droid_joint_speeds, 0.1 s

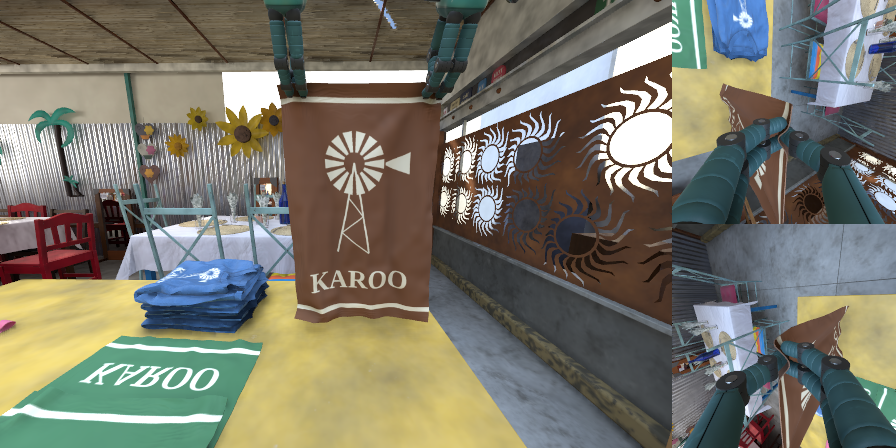R joints 141 57 -114 82 -71 62 48, 608 -164 1255, 59 1 -81, -81 -1 -59, 0, tips 0 -4 146, 12 5 147, -12 4 146. L joints 148 39 -126 73 -57 58 49, 609 67 1258, 59 0 -81, 81 -1 59, 0, tips 0 3 146, 12 -5 147, -12 -5 148. Torso joints 482. Base. Head 0 10. Camera 201 0 1095, 98 0 -17, 0 -100 0

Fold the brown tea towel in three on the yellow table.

[0.00, 0.00, 0.00, 0.00, 0.00, 0.00, 0.00, 1.00, 0.000, 0.000, 0.000, 0.000, 0.000, 0.000, 0.000, 0.000, 0.000, 0.00, 0.00, 0.00, 0.00, 0.00, 0.00, 0.00, 1.00, 0.000, 0.000, 0.000, 0.000, 0.000, 0.000, 0.000, 0.000, 0.000, 0.000, 0.000, 0.000, 0.00, 0.00, 0.00]
